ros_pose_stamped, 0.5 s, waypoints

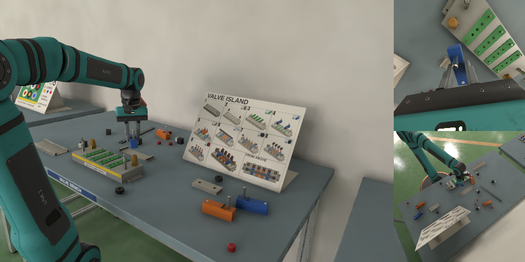R 438 44 107, 0 -1 -100, -67 75 -1, 25. Camera -385 -568 469, 88 37 -31, 40 -92 4
pose: {position: {x: 0.4383, y: 0.0439, z: 0.1074}, orientation: {x: -0.357, y: 0.934, z: -0.003, w: 0.000}}
gripper: {position: 0.0254}

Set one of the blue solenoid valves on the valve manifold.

pose: {position: {x: 0.4115, y: 0.1142, z: 0.1072}, orientation: {x: -0.780, y: 0.626, z: 0.001, w: 0.000}}
gripper: {position: 0.0139}
